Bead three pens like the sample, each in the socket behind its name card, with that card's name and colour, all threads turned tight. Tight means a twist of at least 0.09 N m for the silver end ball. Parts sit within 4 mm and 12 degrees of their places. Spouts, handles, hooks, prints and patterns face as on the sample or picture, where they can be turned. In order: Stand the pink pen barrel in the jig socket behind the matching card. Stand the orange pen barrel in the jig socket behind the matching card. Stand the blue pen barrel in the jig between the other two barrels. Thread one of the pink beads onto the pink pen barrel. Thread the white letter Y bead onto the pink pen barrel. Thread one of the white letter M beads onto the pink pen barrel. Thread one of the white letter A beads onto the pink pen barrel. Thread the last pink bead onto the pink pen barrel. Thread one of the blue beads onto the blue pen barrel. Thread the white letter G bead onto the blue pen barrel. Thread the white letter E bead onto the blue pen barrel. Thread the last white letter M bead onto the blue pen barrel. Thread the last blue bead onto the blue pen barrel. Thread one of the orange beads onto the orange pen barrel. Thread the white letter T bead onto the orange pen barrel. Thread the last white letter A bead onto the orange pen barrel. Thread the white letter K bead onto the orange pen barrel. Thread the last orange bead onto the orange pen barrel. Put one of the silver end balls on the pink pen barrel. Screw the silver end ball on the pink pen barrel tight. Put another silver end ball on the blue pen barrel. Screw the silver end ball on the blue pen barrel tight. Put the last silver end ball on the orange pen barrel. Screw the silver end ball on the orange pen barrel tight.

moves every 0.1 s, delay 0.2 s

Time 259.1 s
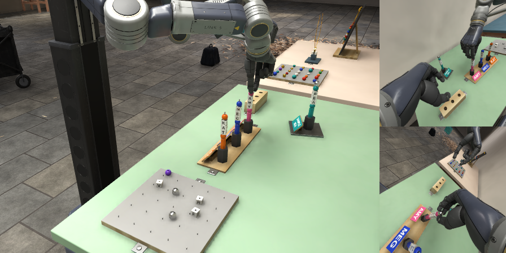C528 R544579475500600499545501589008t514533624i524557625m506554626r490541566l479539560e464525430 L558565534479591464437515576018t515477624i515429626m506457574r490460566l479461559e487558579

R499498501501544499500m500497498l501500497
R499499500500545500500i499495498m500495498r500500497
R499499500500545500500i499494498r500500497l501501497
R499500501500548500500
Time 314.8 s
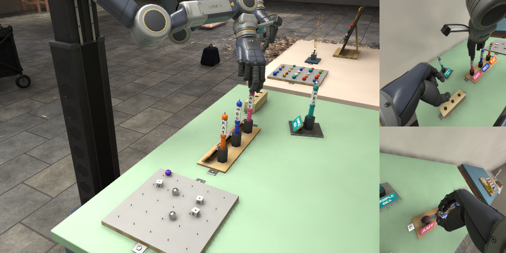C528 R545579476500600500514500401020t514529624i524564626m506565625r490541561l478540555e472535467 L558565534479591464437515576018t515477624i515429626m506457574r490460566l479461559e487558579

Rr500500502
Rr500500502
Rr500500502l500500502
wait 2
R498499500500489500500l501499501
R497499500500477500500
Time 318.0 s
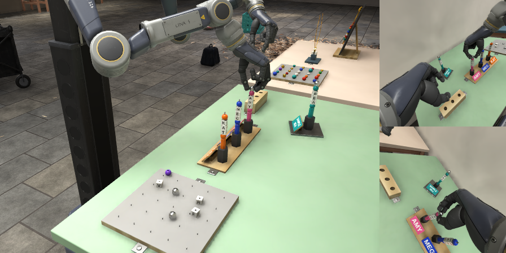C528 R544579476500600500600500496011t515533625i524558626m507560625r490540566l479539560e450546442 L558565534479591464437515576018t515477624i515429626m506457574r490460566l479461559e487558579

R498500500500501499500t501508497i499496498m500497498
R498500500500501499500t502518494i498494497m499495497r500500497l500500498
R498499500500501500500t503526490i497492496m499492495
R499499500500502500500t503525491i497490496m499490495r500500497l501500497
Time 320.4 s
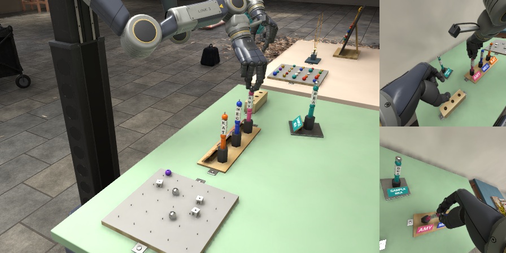C528 R545579477500600500541500409002t509537624i523550624m506559626r490543556l478542551e466540460 L558565534479591464436515576018t515477624i515429626m506457574r490460566l479461559e487558579

Rt515522491m499485492
hold
Rt512517494i499496498m499488494
Rt504506499i499499500m499496499
Rt500499500i500501500m499501500
Rt500498500i500502500m499502500
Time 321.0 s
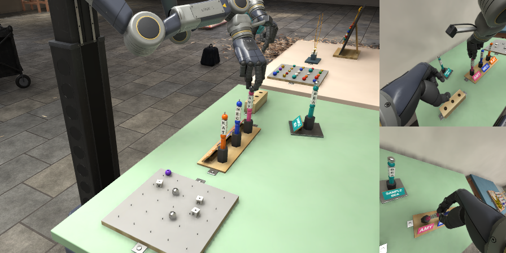C528 R545579477500600500535500407003t509537623i524551624m507559625r490543556l478542551e468538462 L558565534479591464437515576018t515477624i515429626m506457574r490460566l479461559e487558579

Rt501497500i500504500m500503500
Rt502496500i500505500m500504500
R499499500t505494501i501512501m500505500r500499502l500500503
Rt505496500m500502499r500498506l500499503
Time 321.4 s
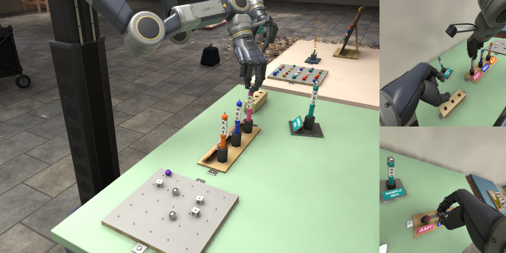C528 R545579476500600500535500406009t508534624i523553624m506562626r490543556l478542551e468538462 L558565534479591464437515576018t515477624i515429626m506457574r490460566l479461559e487558579

Rt504498500i500507501r500499504l501498506
Rt503499500l500499503
Rr500500502l500500503
Rl500500502
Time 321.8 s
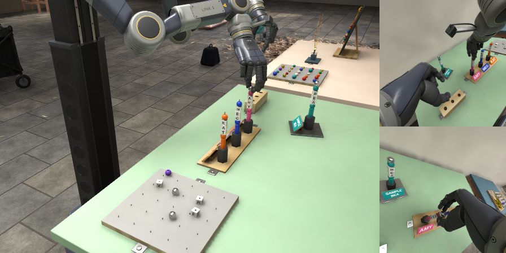C528 R545579477500600500535500406020t514529624i524564625m506565625r490541561l478540556e468538462 L558565534479591464437515576018t515477624i515429626m506457574r490460566l479461559e487558579

Rr500500502
Rr500500502
Rl500500501
R498499500500498500500r500500502
R498499499500489499500
R498500499500478499500r500499501l501499501
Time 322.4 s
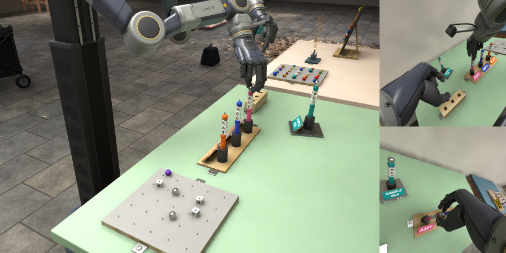C528 R545579477500600500535500407021t515529624i524564625m506565625r490541564l478540559e468538462 L558565534479591464437515576018t515477624i515429626m506457574r490460566l479461559e487558579

R498500498500467500500r500499501
R497499498500460500500
R497499499500463500500e477510475
R498499500500471500500
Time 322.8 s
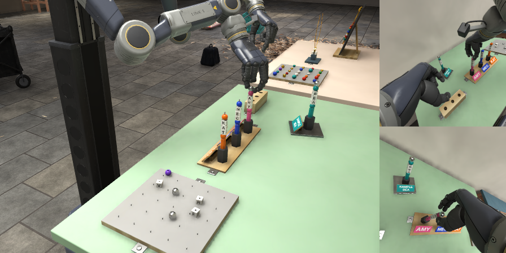C528 R545579476500600500568500427021t515528624i524564625m506565625r490540566l479539560e463543455 L558565534479591464437515576018t515477624i515429626m506457574r490460566l479461559e487558579

R499500500500484500500
hold
hold
hold
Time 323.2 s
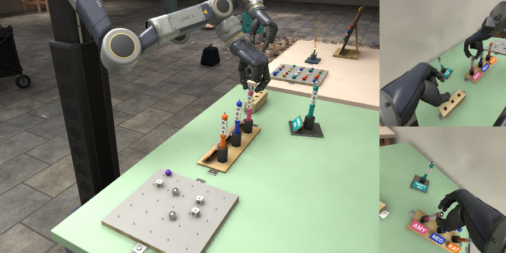C528 R544579476500600500589500455021t515528624i524564625m506565625r490540566l479539560e455546448 L558565533479591464437515576018t515477624i515429626m506457574r490460566l479461559e487558579

R498499499
hold
R498499499t500504500i500497500m500496500
R497499498i500496500
R496499498500501500500t500504500i500496500m500495500
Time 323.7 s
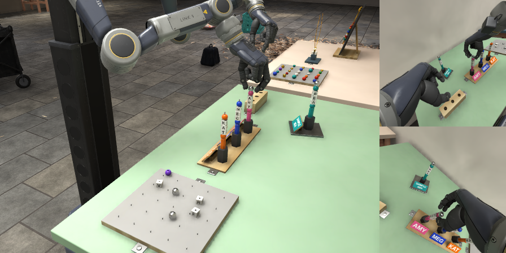C528 R544579476500600500589500454021t515528624i524564625m506565625r490540566l479539560e455546448 L558565534479591464437515576018t515477624i515429626m506457574r490460566l479461559e487558579

R496500498t500504500i500495500m500495500
R497500499501501500500t500504500i500495500m500495500
Rt500504500i500495500m500495500
R499499500500502500500t500499500i500501500m500495500
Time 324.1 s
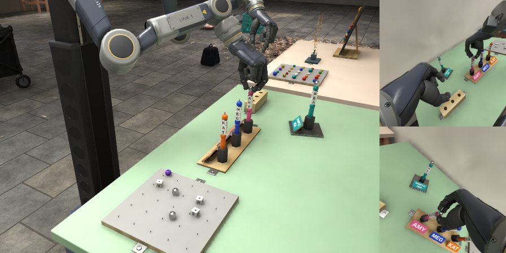C528 R544579476500600500589500453011t515533624i524559625m506559625r490540566l479539560e454546447 L558565534479591464437515576018t515477624i515429626m506457574r490460566l479461559e487558579

Rt500505498i499497499m500498499
R499499500500501499500t501515495i498493497m499495497r500500498l500500498
R498499500500501499500t502518494i498492497m499495496r500500497l501500497
R498499500500502500500t502516495m499494497
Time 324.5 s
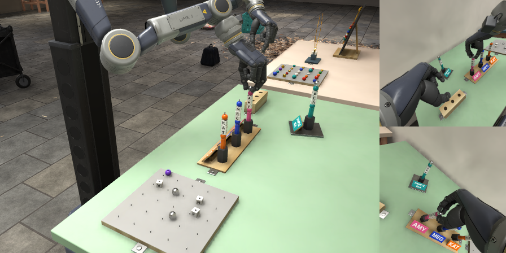C528 R544579476500600500587500452008t515533624i524558626m507556626r490540566l479539560e455546448 L558565534479591464437515576018t515477624i515429626m506457574r490460566l479461559e487558579

Ri499492497r500500497l501500497
R499499499500502500500i499491497m500493497r500500497
R499499499500509500500l500500497
R499499500500515500500t502515495r500500497
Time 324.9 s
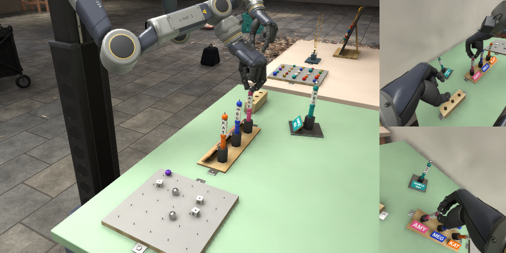C528 R543579476500600500587500450005t515536624i523557625m506556625r490540563l480539557e455546448 L558565534479591464437515576018t515477624i515429626m506457574r490460566l479461559e487558579

R499499500500518500500t502516494l500500498
R499499500500519500500r499501497l500501498
R499499500500519500500m499492496
R498500499500518500500t504514495i498493497m499492496l500501499
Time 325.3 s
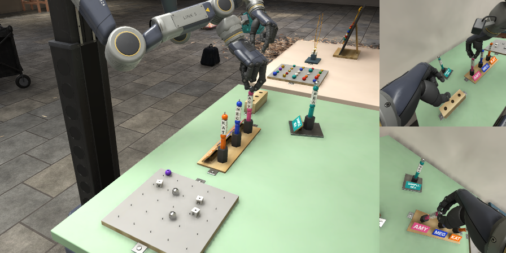C528 R544579476500600500576500434005t514536624i524556625m506556625r491540559l479539554e458545451 L558565534479591464437515576018t515477624i515429626m506457574r490460566l479461559e487558579

R498499499500518500500
R498499499500519500500t506515495r500501499l500501499
R499499499500519500500t507518493i498492497m500491495
R499499499500519500500t508520493i498491497m500489495r500502499l500501499e514488511
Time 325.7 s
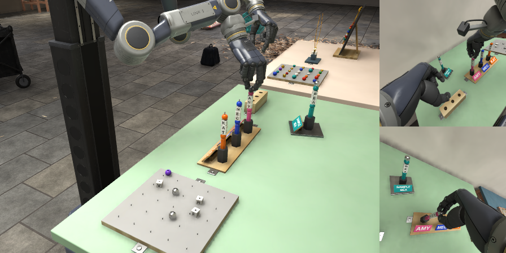C528 R544579476500600500555500416004t512536624i524555625m505556625r490541557l479540552e463543457 L558565534479591464436515576018t515477624i515429626m506457574r490460566l479461559e487558579

R498499499500519500500t509521492m500489494
R498499499500518500500t506520492m500490495
R498499499500518500500i497490496
R499499499500519500500
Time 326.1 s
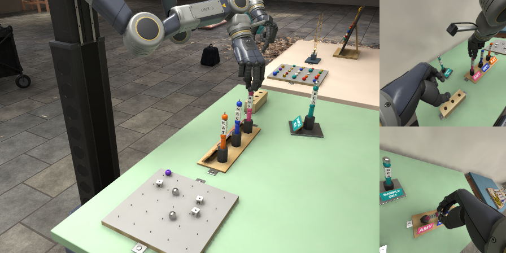C528 R544579476500600500529500404003t511537623i525555625m506556625r490543556l478541551e468538462 L558565534479591464436515576018t515477624i515429626m506457574r490460566l479461559e487558579

R499499500500519500500t509516494i497492496m499492496
R499499500500517500500t511518494i497492497m499491496
R498499499500511500500t511516494i498494497m499492496
Rt512519493i498493497m499491495
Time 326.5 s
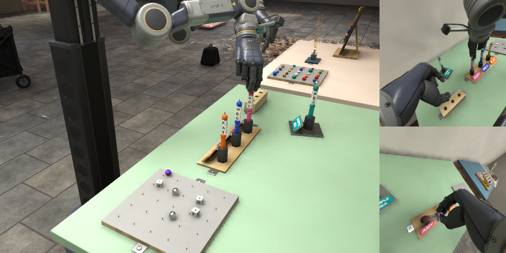C528 R544579476501600500498500400002t507538623i524554624m506556625r490543556l478541551e474532470 L558565534479591464437515576018t515477624i515429626m506457574r490460566l479461559e487558579

Rt513520493i498492497m499490495
hold
R498499499t510515495i498494498m500493497
Rt504505499i499498499m500498499
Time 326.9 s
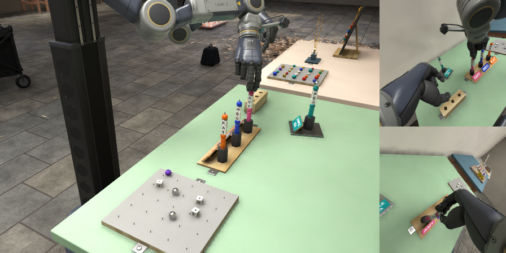C528 R544579476501600500492500400001t507538623i524554624m506556624r490543556l478541551e475531471 L558565534479591464436515576018t515477624i515429626m506457574r490460566l479461559e487558579

Rt500499500i500501500m500501500
Rt501498500i500502500m500502500
Rt501497500i500504500m500503500
Rt501496500i500505500m500504500
Rt506494501i500508500m500505500r500500503l500500503
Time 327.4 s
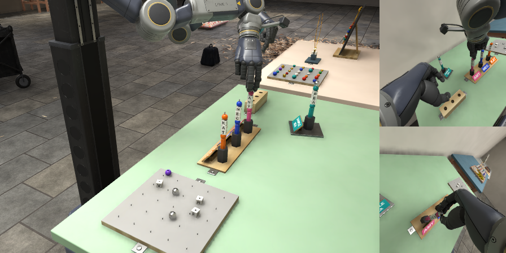C528 R544579476500600500492500400005t505536623i524555625m506558625r490543556l478541551e475531471 L558565534479591464437515576018t515477624i515429626m506457574r490460566l479461559e487558579

Rt507495501i500507500m500504500r500499504l500499503
Rt506497501i500505501r500498507l501498506
Rt504499501i500502501l501499504
Rr500501503l500500503
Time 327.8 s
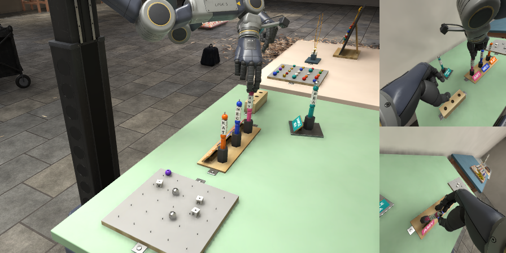C528 R544579476500600500492500400017t511530624i524563624m506563625r490542559l478541553e475531471 L558565534479591464437515576018t515477624i515429626m506457574r490460566l479461559e487558579

Rm501501500r500500502l500500502
Rr500500502
hold
Rr500499501l501500501
R498499500500498500500r500499501
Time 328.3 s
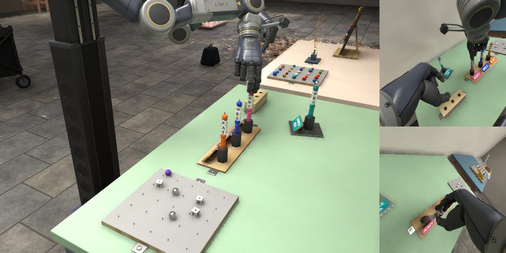C528 R544579476500600500492500400020t514529624i524565625m507565625r490541565l478540558e475531471 L558565534479591464437515576018t515477624i515429626m506457574r490460566l479461559e487558579

R498499500500489500500
R498500499500478500500
R499500499500467500500
R498499499500459500500e477520469
R498499500500456500500
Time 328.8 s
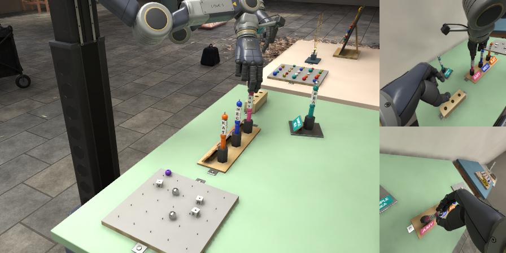C528 R544579476500600500508500400021t514529624i524565625m507565625r490540566l479540559e472535467 L559565534479591464437515576018t515477624i515429626m506457574r490460566l479461559e487558579

R498500500500456500500
R498500500500456500500
R499500500500457500500e475511474
R499499500500463500500
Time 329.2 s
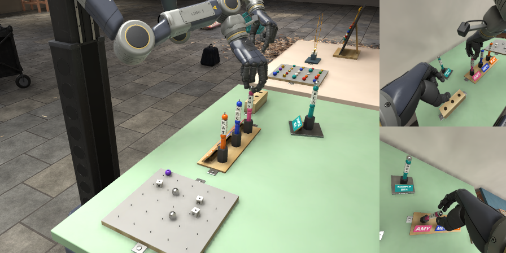C528 R544579476500600500566500425020t514529624i524565625m507565625r490540566l479540559e461543454 L558565533479591464437515576018t515477624i515429626m506457574r490460566l479461559e487558579

R499499500500471500500
R499499500500484499500
hold
hold
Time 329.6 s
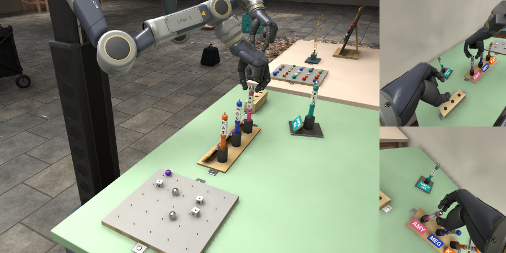C528 R544579476500600500596500471020t514529624i524565625m507565625r490540566l479540559e452547445 L558565534479591464436515576018t515477624i515429626m506457574r490460566l479461559e487558579

Rt501505500i500495500m500496500
R499500500500501501500
Rt500505500i500494500m500496500
R499499500500502500500t500505500i500494500m500495500
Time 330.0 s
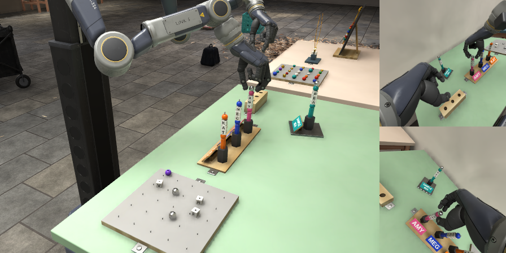C528 R544579476500600500597500475016t515531625i524562626m507563625r490540566l479540559e452547445 L558565534479591464437515576018t515477624i515429626m506457574r490460566l479461559e487558579

Rt500505500i500494500
Rt500500499i499499499m500495500
R498500499500501500500t501507498i499496499m499498499
R498500499500502500500t502516494i498493497m499495497r500500497l500500498
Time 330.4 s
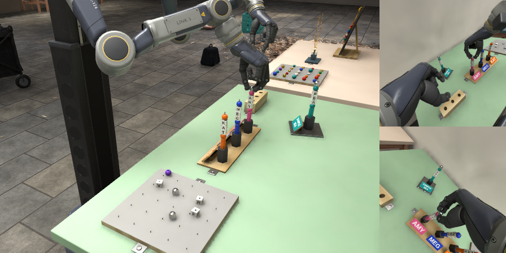C528 R544579476500600500596500473009t515534625i525557626m507559625r490540566l479540559e452547445 L558565534479591464437515576018t515477624i515429626m506457574r490460566l479461559e487558579

Rt503524491i498489496m499492495
R499499500500501500500t503524490i497488495m499491495r500500497l500500497
R499499500500502500500t502522491r500500497
R499499499500503499500r500500497l501501498
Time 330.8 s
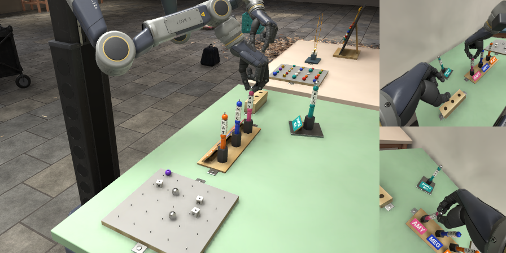C528 R544579476500600500596500471006t515536624i524556625m506558625r490540564l479540558e452547445 L558565534479591464437515576018t515477624i515429626m506457574r490460566l479461559e487558579

R499499499500508499500m500490496r500500497l501501498
R499499500500515500500r500500497l500501498
R499499501500518500500
R499499500500519500500m501489495r500501497l500500498
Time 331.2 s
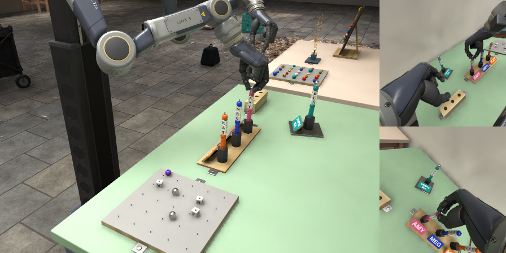C528 R544579476500600500593500462004t514537624i523555625m505558625r490540560l479541554e454547448 L558565534479591464437515576018t515477624i515429626m506457574r490460566l479461559e487558579

R499499500500519500500e513494508
R498499500500518500500t505521492i498490496m500489494l500501498
R498499500500518500500
R499499500500519500500t506521492r499501499
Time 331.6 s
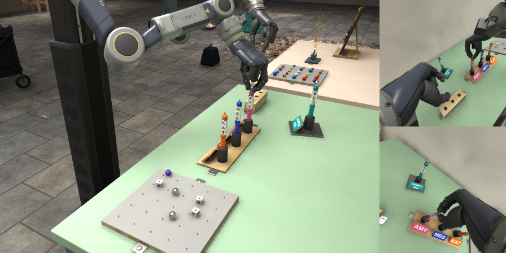C528 R544579476500600500580500440004t512537623i523555625m507558625r490541557l479541552e457545451 L558565534479591464436515576018t515477624i515429626m506457574r490460566l479461559e487558579

R499499500500519500500
R499499500500518500500t509521492i498492497r500502499
R499499499500518500500
R499499499500519500500
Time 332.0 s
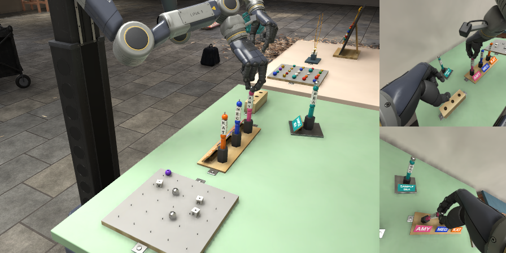C528 R544579477500600500558500418004t510537623i523554625m506559625r490542556l478542551e464542457 L558565534479591464437515576018t515477624i515429626m506457574r490460566l479461559e487558580

R498499499500519500500
R498499499500518500500t512521492m499487494
R499499499500518500500
R499499500500517500500
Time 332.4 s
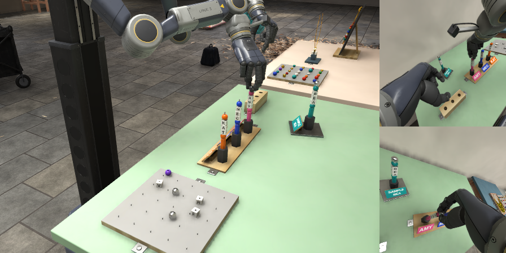C528 R545579477500600500533500406004t511537623i523554625m506559625r490543556l478542551e468539463 L558565534479591464436515576018t515477624i515429626m506457574r490460566l479461559e487558579

R499499500500511500500
Rt507522491i498490496m500490495
hold
hold
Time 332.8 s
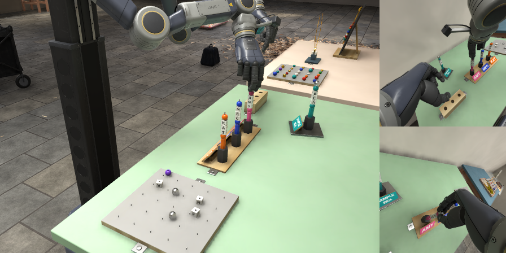C528 R545579477500600500514500401004t514537624i523555625m506557624r490543556l478542551e471536467 L558565534479591464437515576018t515477624i515429626m506457574r490460566l479461559e487558579

Rt504512496i499495498m500494497
Rt500501500i500499500m500499500
Rt500499500i500501500m499501500
Rt501498500i500503500m499502500
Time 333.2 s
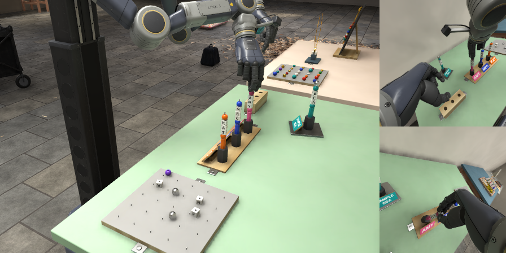C528 R545579476500600500514500401005t514537624i524555625m506558625r490543556l478542551e471536467 L558565534479591464437515576018t515477624i515429626m506457574r490460566l479461559e487558579

Rt501497500i500504500m500503500
Rt501495500i500508500m500506500r500499502l500499501
Rt501495500r500498504l501498503
Rt501497500m500502500r500499503l501497504
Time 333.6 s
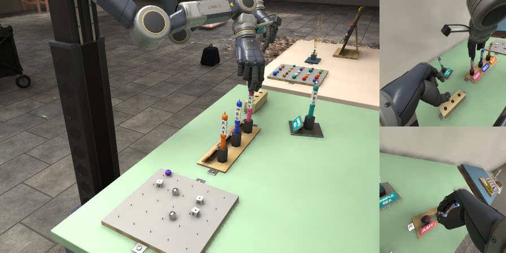C528 R545579477500600500514500401010t514534624i524558625m506560625r490543556l478542551e471535467 L558565534479591464437515576018t515477624i515429626m506457574r490460566l479461559e487558579

Rr500499506l500499505
hold
Rl500500503
Rr500500502
